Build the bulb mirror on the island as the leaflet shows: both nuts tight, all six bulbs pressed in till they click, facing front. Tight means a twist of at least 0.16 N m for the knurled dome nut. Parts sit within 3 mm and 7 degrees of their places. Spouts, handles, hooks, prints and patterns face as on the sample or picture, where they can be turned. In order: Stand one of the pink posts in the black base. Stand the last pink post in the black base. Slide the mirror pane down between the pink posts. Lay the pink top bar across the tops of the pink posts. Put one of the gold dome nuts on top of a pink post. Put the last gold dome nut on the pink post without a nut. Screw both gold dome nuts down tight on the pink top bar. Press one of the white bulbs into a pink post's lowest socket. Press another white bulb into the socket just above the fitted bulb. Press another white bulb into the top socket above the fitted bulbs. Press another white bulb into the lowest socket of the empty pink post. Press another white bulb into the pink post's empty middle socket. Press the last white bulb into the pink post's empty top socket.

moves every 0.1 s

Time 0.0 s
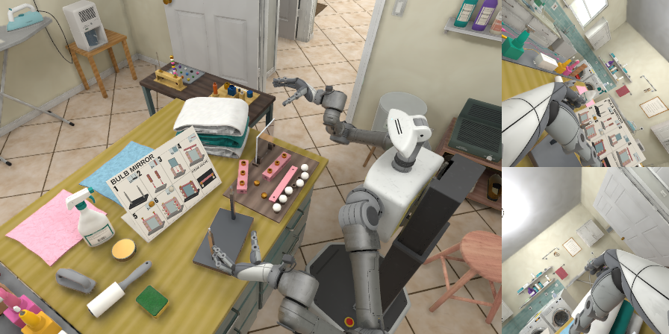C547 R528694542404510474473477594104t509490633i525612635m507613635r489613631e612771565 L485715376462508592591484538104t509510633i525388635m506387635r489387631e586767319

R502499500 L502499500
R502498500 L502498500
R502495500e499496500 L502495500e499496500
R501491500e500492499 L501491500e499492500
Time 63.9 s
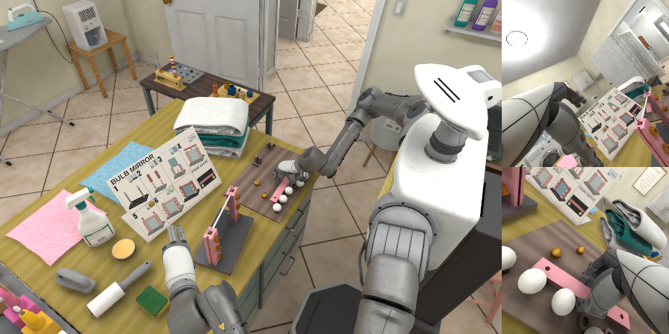C547 R532776485500600500414500552025t515528634i526569635m507569635r489544570e620694522 L450699359477577560528564429104t509510633i526388635m506387635r489457571e529678249

R501491501t505544480i497478491m499481490r500500497
R501481501t505543480i497477491m499480490r500500497
R500471500t505543480r500500497
R500464497t505543480r500500497
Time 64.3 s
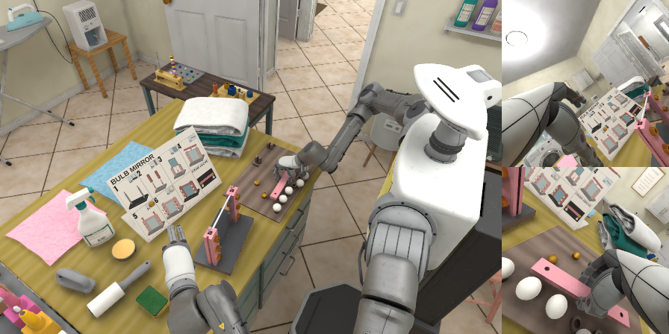C547 R532767485500600500414499552024t515529634i527569635m507570635r489544566e621691524 L450698360477577560528564429104t509510633i526388635m506387635r489457571e529678249

R495461489500499499500t505543480r500501497e488483507
R489463480500498499500t505543480r500501497e478487504
R483468469500498500500t505543480r500501497e468497498
R479473462500498500500t505543480e460505492
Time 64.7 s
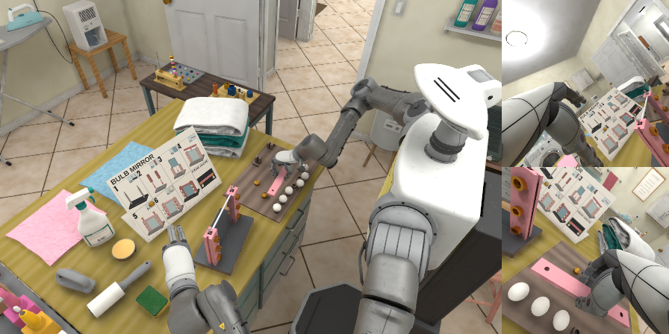C547 R526753475500600500413500550024t515529634i527569635m507570635r489545562e613686525 L450698360477577560528564428104t509510633i526388635m506387635r489457571e529678249

R478475459500497500500t505543480r500501498e456506489
R477476459500497500500t505543480e454505486
R477476459500497500500t505543480r500502499e453503484
R475476460500497500500t505543480e452501481
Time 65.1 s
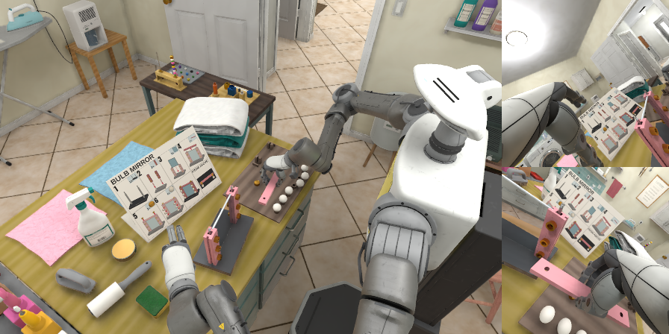C547 R516743458500600500411500546024t515529634i527569635m507570635r489547560e594688519 L450699359477577560528564428104t509510633i526388635m506387635r489457571e529678249

R474476462500497500500t506543480e453498480
R472476463499497500500t506543480e454496478
R470475465499497500500t506543480e455494475
R469476466500497500500t506543480e457491475
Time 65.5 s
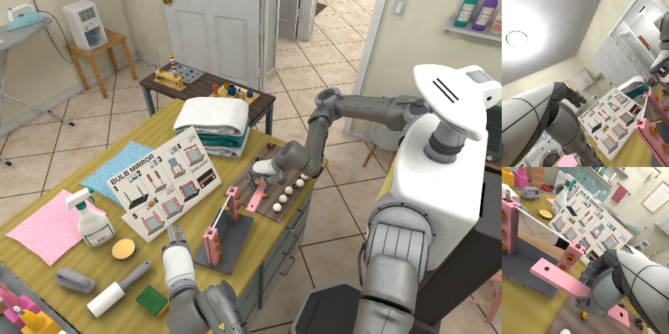C547 R503733442501600500409501542023t515529634i527569635m507570635r489547560e575687509 L450699359477577560528564428104t509510633i526388635m506387635r489457571e529678249

R467476468500497501500t506543480e459488474
R466476469500497501500t506543480e461486473
R465476470500497501500t506543480
R464477471500497501500t506543480
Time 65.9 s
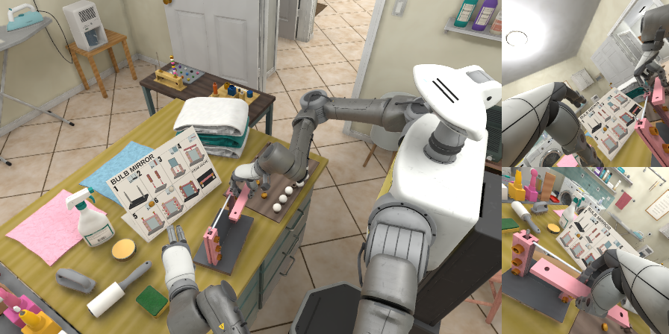C547 R488723428500600501408500538023t515529634i527569635m507570635r489547560e558681498 L450699359477577560528564428104t509510633i526388635m506387635r489457571e529678249

R464477472499498501500t506543480
R464478472499498501500t506543480e470483469
R467484474500497501500t506543480e474484471
R472492478t506543480e480489474
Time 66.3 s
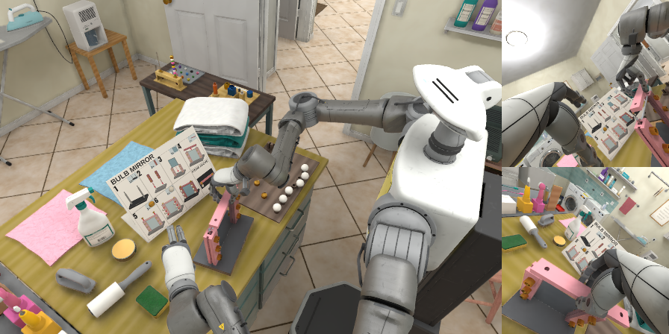C547 R473716416501600500406500535023t515529634i527569635m507570635r489547560e546675485 L450699359477577560528564428104t509510633i526388635m506387635r489457571e529678249

R483502487t506543480
R493509496499499501500t506543480
R500509501t506543480i495477491
Rt506543480
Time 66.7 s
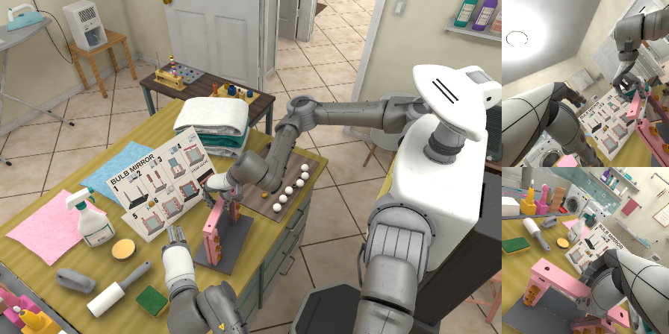C547 R470719414500600500406500534024t515529634i526569635m507570635r489547560e543675480 L450698359477577560528564428104t509510633i526388635m506387635r489457571e529678249

Rt506543480
Rt506543480
R502499500500501500500t506543481
R502502501500502501500t506543481
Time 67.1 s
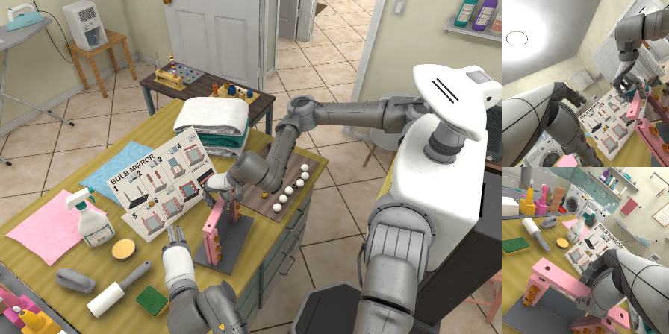C547 R470719414500600500406500535024t515529634i526569635m507569635r489547560e543675480 L450699359477577560528564429104t509510633i526388635m506387635r489457571e529678249

R503506502500503501500t506543480
R503508502t506543480m499480491
R502509501t506543480
R502509500t506543480
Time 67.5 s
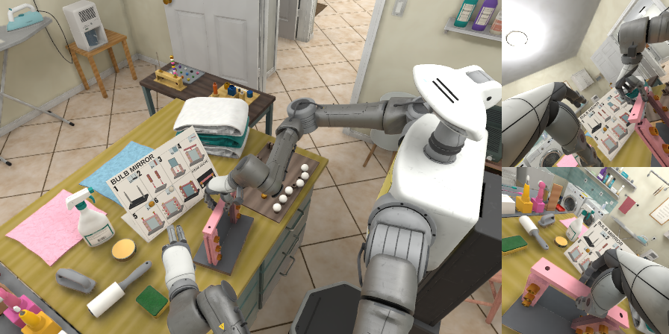C547 R470723414499600500407500537024t515530634i526569635m508570635r489547560e544678480 L450698359477577560528564429104t509510633i526388635m506387635r489457571e529678249

R502509500t506543480m498479490
R502509500t506543480
R502508500500500500500t506543480
Rt506543480
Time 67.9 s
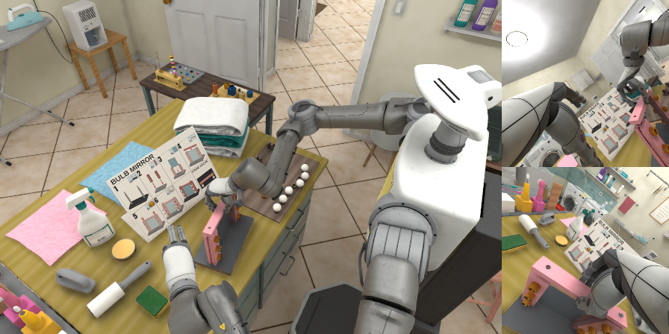C547 R470725414499600500407499537023t515530634i526569635m509570635r489547560e545680480 L450698359477577560528564429104t509510633i526388635m506387635r489457571e529678249

R501507500t506542480
Rt506542481
Rt506543480
R502506500t506543480
R502502500t506543480
R502496500t506543480
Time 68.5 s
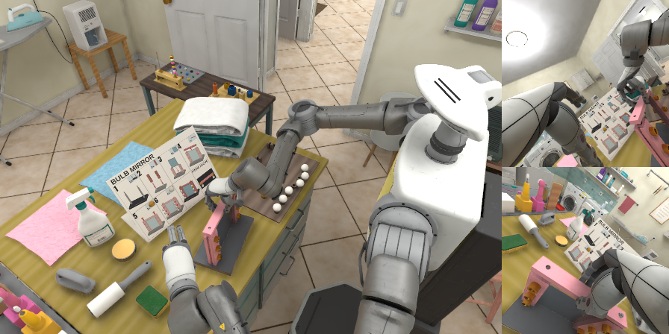C547 R470725414499600500407499537023t515530634i526569635m509570635r489547560e545680480 L450699359477577560528564429104t509510633i526388635m506387635r489457571e529678249

R502490500t506543480
R502485500t506543480
R502484500t506543480e496489500
R502487500t506543480m497479490
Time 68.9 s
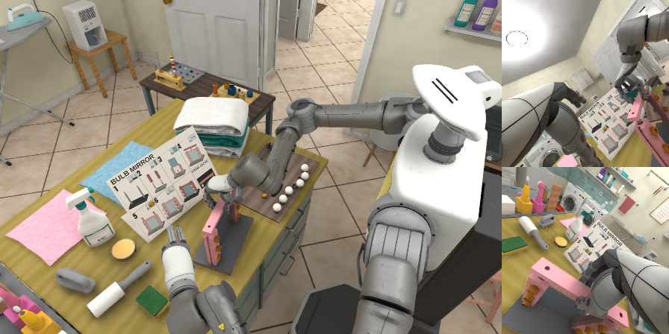C547 R470720414499600500407500537023t515530634i526569635m509570635r489547560e544677480 L450698359477577560528564429104t509510633i526388635m506387635r489457571e529678249

R502492501t507543480
Rt507543480
Rt507542480
Rt506542481
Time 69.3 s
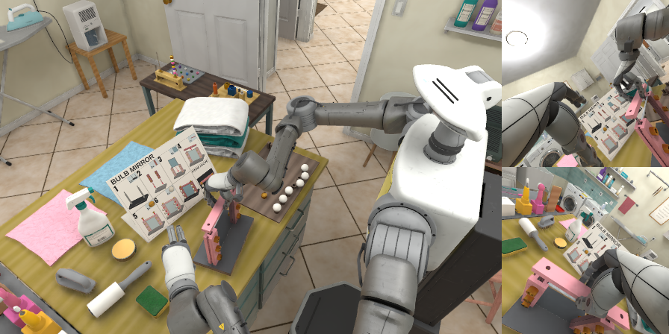C547 R470719414500600500407500537024t515530634i526569635m506570635r489547560e544676480 L450699359477577560528564429104t509510633i526388635m506387635r489457571e529678249

Rt506542481
Rt506542481
Rt506543480
Rt506543480
R502499501t506542481
Rt506542481
Rt506542481
Rt506542481
R502501500t506542481
R501505499501499500500t506542481
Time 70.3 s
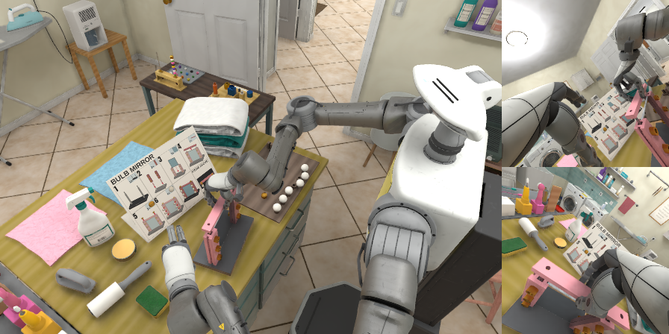C547 R470719414500600500407500537024t515530634i526569635m506570635r489547560e544676480 L450698359477577560528564429104t509510633i526388635m506387635r489457571e529678249

R501508499t506542481
R501509500t506542481
R502509501t506542481
R502509501t506542481
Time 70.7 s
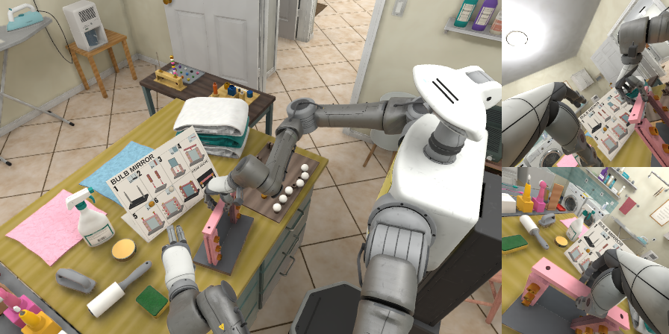C547 R470723414500600501407499536024t515530634i526569635m506570635r489547560e544678480 L450699359477577560528564429104t509510633i526388635m506387635r489457571e529678249

R502509500t506542481
R502508500t506542481
R502506500t506542481
Rt506542481
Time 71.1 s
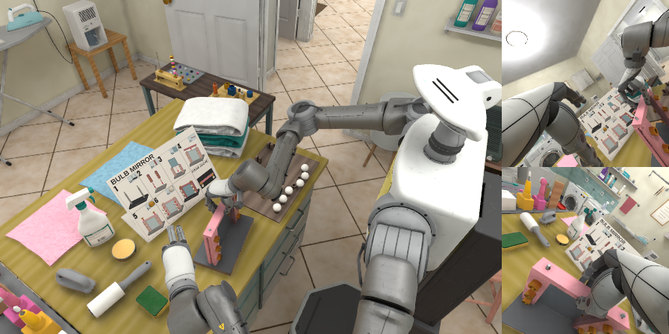C547 R470727414500600501407499536024t515530634i526569635m506570635r489547560e545680479 L450699359477577560528564429104t509510633i526388635m506387635r489457571e529678249

Rt506542481
Rt505542481
Rt505542481
Rt502523493i498488496m500489496
R502499500t500501500i500499500m500499500
Rt500499500i500501500m500501500
R502498500
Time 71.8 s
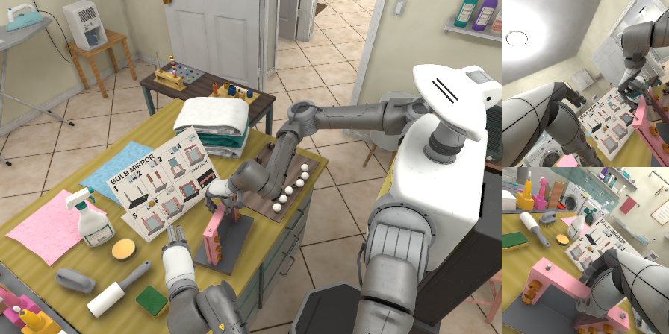C547 R470727414500600501407499536028t515527634i526571636m507571635r489547560e545680479 L450699359477577560528564429104t509510633i526388635m506387635r489457571e529678249

R502494500t500500499i500501500
R502486501m500501500
R510480502500498500500t499496500i500504500m500504500e499488507
R522478504500495500500t499493500i500508499m500509499r500498505e505488516
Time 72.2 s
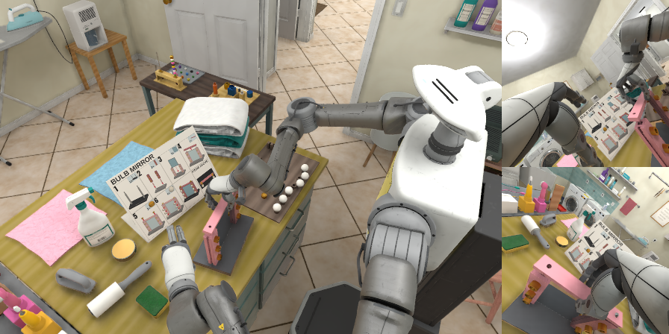C547 R472721414499600501406499534034t514525634i526575636m507575636r489547560e544678481 L450699359477577560528564429104t509510633i526388635m506387635r489457571e529678249

R535486506500492500500i500508499m500509499e513495524
R546497508500489500500i500505500m500505500r500499506
R549507513500487499500t500499500m500501500r500499506
R546514519500486499500m500499500r500499505
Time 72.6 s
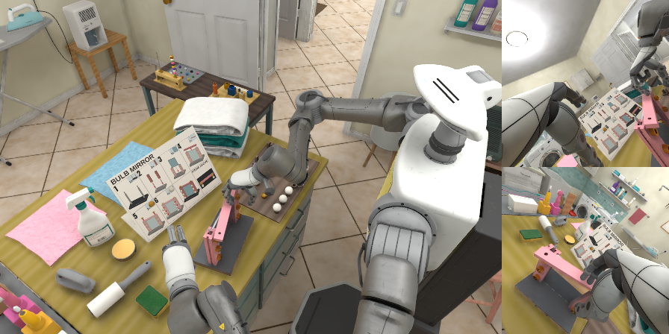C547 R490720419499600501402499518045t514520634i526581635m507582635r489544569e553678493 L450698359477577560528564429104t509510633i526388635m506387635r489457571e529678249

R540519526500485499500r500499504
R533524532500484499500r500499502e544504540
R527527537499484499500e547500538
R521528539499484499500
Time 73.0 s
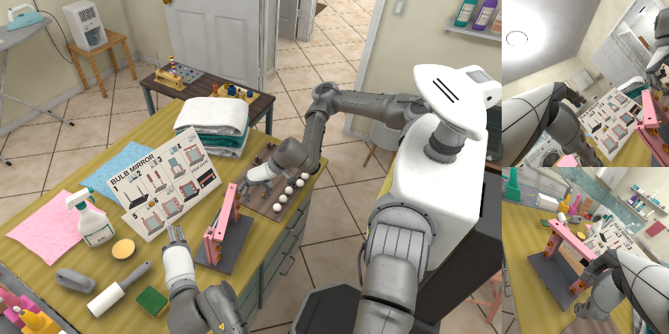C547 R502731433499600500400499495045t514520634i526581636m507581635r489543571e571681510 L450698359477577560528564429104t509510633i526388635m506387635r489457571e529678249

R516528541500484499500
R513529541500485500500
R511529542499485500500
R510530542499485500500e533487518
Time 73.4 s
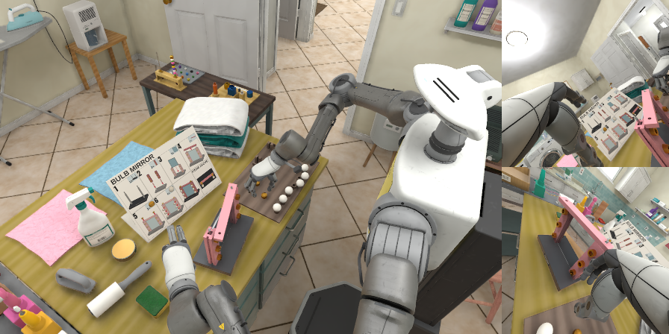C547 R507743450500600500404500472045t514520634i526581636m507581635r489543571e589679521 L450698359477577560528564429104t509510633i526388635m506387635r489457571e529678249

R509529542500486500500
R509529542500486500500
R509529537499487500500
R507529530499490500500
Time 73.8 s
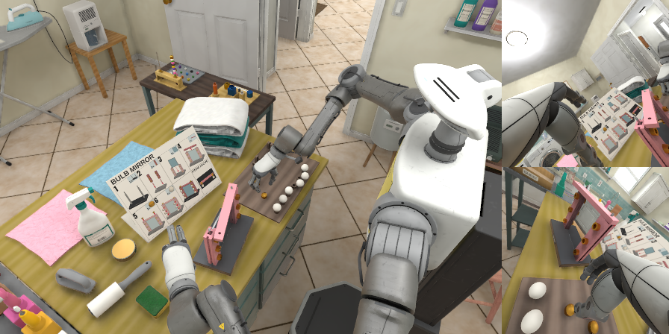C547 R510756466500600500411500454045t514520634i526581636m507581635r489543571e598673526 L450698359477577560528564429104t509510633i526388635m506387635r489457571e529678249

R505526520500494500500
R503520510500497500500
R502512503
R501505500
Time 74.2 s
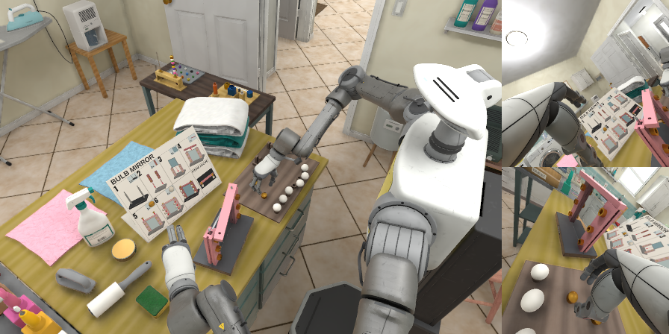C547 R511764470500600499413500450045t514520634i526581636m507581635r489543571e599674526 L450699359477577560528564429104t509510633i526388635m506387635r489457571e529678249

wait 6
R501499500
hold
hold
R501507500t500501501i500498500m500499501
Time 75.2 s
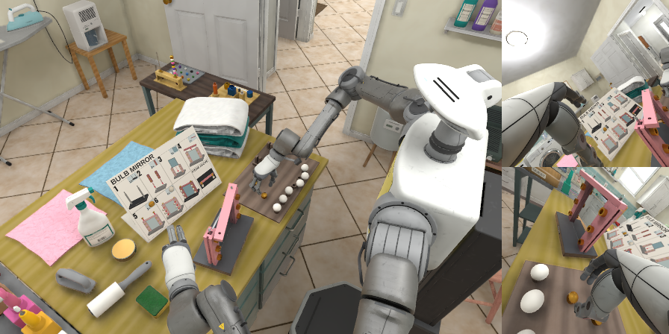C547 R511764470500600500413500450045t514520634i526581636m507581635r489543571e599674526 L450698359477577560528564429104t509510633i526388635m506387635r489457571e529678249

R501514500t501504501i500495500m500496501
R502519500t501505500i500495500m500495500
R502519501501499501500t501506500i500495500m500494500
R503518501t501505500i500495500m500494500
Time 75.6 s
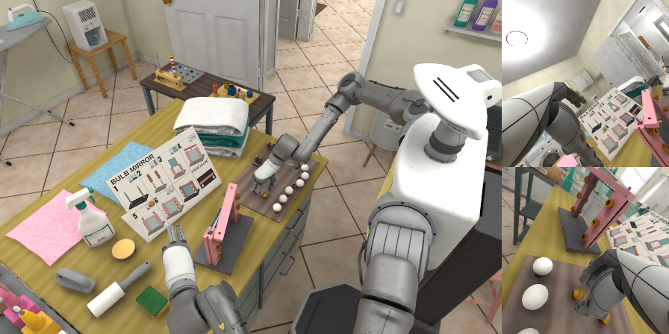C547 R511771470500600500414500450034t514525634i526575636m507576635r489543571e599680524 L450699359477577560528564429104t509510633i526388635m506387635r489457571e529678249

R502514500t501504500i500495500m500495500
R502508500t501504500i500494500m500494500
Rt501505500i500494500m500494500
Ri500494500m500494500
